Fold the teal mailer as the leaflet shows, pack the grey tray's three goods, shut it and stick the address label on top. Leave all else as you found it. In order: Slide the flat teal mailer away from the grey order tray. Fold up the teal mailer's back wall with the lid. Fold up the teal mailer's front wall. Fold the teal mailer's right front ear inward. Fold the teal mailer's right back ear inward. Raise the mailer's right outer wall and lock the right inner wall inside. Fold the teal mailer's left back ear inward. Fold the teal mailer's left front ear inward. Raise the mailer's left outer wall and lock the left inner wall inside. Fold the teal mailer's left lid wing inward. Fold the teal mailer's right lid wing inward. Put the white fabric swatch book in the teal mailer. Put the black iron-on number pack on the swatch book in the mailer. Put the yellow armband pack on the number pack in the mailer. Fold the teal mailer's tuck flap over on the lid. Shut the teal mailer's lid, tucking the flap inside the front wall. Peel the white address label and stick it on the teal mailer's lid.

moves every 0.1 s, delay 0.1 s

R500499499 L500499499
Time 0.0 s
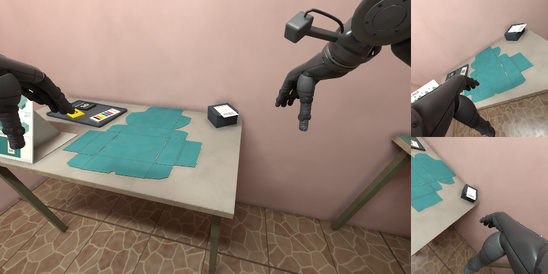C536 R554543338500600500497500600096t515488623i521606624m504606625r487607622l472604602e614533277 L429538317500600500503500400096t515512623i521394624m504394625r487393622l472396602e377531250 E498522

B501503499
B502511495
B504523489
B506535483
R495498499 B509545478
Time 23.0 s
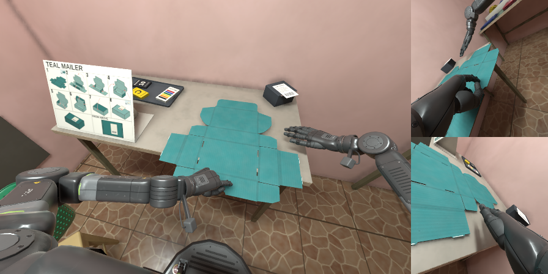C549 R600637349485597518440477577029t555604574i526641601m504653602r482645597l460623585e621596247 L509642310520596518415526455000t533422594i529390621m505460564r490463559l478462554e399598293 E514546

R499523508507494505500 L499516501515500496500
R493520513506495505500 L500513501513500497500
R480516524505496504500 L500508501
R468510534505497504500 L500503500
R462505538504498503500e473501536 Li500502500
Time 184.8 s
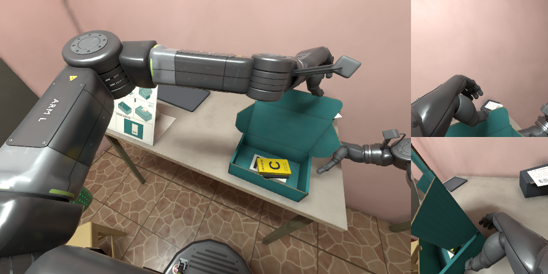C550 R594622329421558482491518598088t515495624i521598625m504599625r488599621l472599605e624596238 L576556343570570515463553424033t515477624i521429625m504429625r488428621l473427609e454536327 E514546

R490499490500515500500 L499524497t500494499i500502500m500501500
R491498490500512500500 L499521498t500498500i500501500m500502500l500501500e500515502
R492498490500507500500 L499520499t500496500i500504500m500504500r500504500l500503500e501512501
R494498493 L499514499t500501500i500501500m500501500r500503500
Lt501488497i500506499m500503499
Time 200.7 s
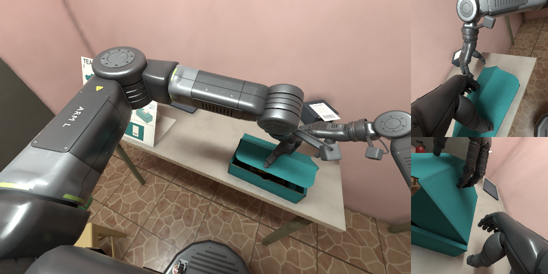C549 R592619339490599508422488561074t515502625i521591626m504591625r488592622l473593608e621594250 L555599317493600496417492444082t515502625i521404625m504405625r487404622l472405607e462542327 E514546

R494515493r500508500l500506497 L499506499508500486500r500506500l500503501
R497508495l500502499 L500506500508499485500t500481497i500512499m500507500r500506500l500504501
R499501498500500500500 L501507501509499485500t499488495i500513497m500513499r500511500l500509501e488519502
Rl501500500 L502506502509499485500t499496497i500508498m500510499r500514500l500513501
R499500499l500501500 L503506502509499485500t500497498i500505499m500506499r500510500l500510500
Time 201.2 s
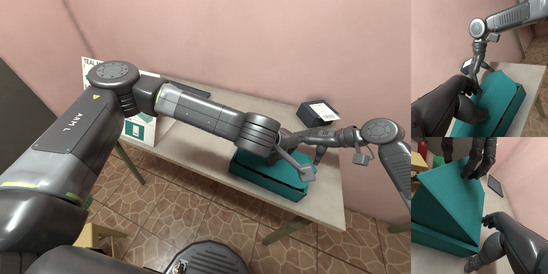C549 R590625338493600506422491561096t515490624i520604625m504603625r488604622l472602603e620596248 L556602318515598509419518444039t516475624i521423626m504419625r487413622l473412609e455550329 E514546

L503505503508499484500t500503500i500498500m500498500r500503500l500503500
L503505503509499484500t500505501m500498501r500501500l500501500
Ri502499501 L503504504509498484500t500505501i500496501m500498501l500499500
R498500499i503499501 L504504504509498483500i500503501m500504501r500505500l500505500
L504503504509498482500t499498500i500501500m500501500r500505500l500505500
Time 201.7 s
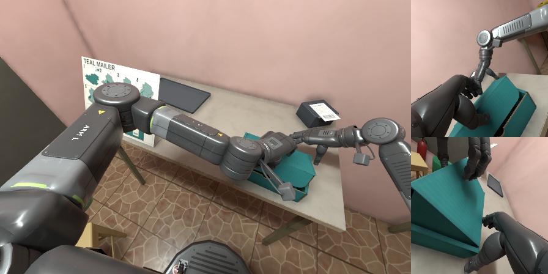C549 R590624338493600505422491562096t515490624i519604624m504603625r488604622l472602604e621596248 L559604319538590522427544447049t516487624i521424625m504423625r487422622l473421609e450562329 E514546

Ri504498501 L502507502509498484500t500488499i500503499r500505500l500505500e491536492
L498514497507499487500e491534491
Ri505498501 L495519493506500492500i500501500e492529491
L494519492e493524492
Ri506498501 L494515493501500499500e497513495
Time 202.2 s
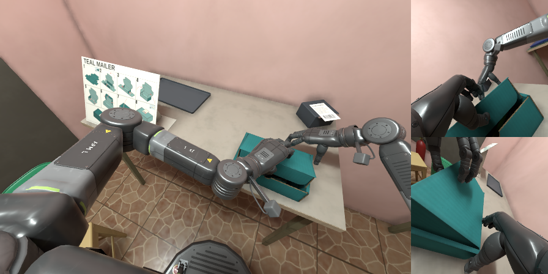C549 R590624338492600506422491562096t515490624i519604625m504603625r488604622l472602604e620596248 L559608318555577532439563452043t517483624i521427625m504424625r487428622l473426609e446578325 E514546

L495513494499500502500t498502501i500497500r500495500l500495500
L496510496496500506500t497505501i500496500m500498500r500493500l500494500
L497506497494500510500t497505501i500496500r500494500
L497502499492501513500t497506500i500495500m500497500r500496500l500496500
L496501499491501514500t497505500i500496500
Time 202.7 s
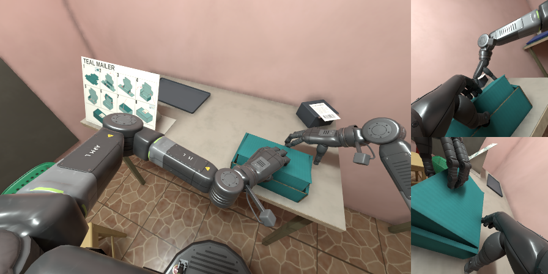C549 R590624338492600506422490562096t515490624i522603625m504603625r488604622l472602604e620596248 L557614315551581529436558450047t517484624i521422625m504423625r487422622l473421609e446579325 E514546

L496502498490501514500t498505500i500495500m500497500r500497500l500496500
L496502497490501514500t500501500m500498500e511472506
Ri501498500 L497502497490501514500t501501500i500497500m500497500r500496500l500496500
L497502497490501514500i500499500
Ri501499500 L498503497490501514500t501502500m500497501r500496500l500497500
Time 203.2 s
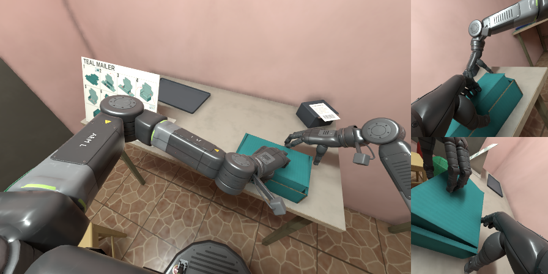C549 R590624338492600506422491562096t515490624i523603625m504603625r488604622l472602604e620596248 L555615314532594515424534444058t514489624i521416625m504416625r487418622l473415609e450568328 E514546

Ri501500500 L498503498491501513500
Ri500501500 L498504498492501512500t500503500i500498500m500497501r500497500
L498504498492501512500l500499500
R500495502t500501500i500499500m500499500r500499500l500501500 L498506498493501510500t500502500l500499500
R503487508i500497501 L498511498e507498500
